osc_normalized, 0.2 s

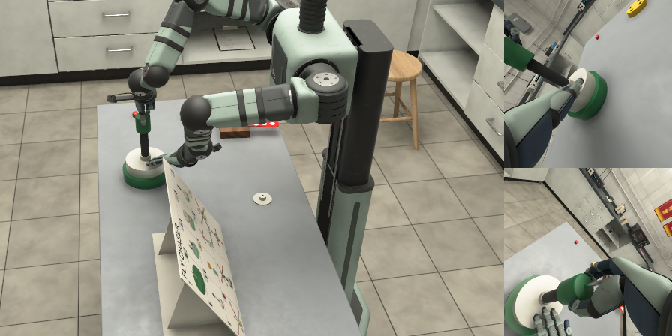R 476 -172 212, -1 1 -100, -17 -99 -1, 36, tips 13 11 104, 20 61 105, 5 59 105, -8 36 47. L 402 -89 47, 5 -5 -100, -67 74 -7, 25, tips 47 -87 62, 23 -120 82, 4 -129 85, -15 -122 82. Base. Camera 547 1464 1292, -19 -77 -61, -98 21 4

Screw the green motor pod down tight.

[0.001, 0.004, 0.000, -0.001, -0.003, -0.081, 0.47, 0.000, 0.000, 0.000, 0.000, 0.000, 0.000, 0.000, 0.000, 0.000, 0.000, 0.000, 0.000, 0.000, 0.000, 0.000, 0.000, 0.000, 0.000, 0.75, 0.000, 0.000, 0.000, 0.000, 0.000, 0.000, 0.000, 0.000, 0.000, 0.000, 0.000, 0.000, 0.000, 0.000, 0.000]
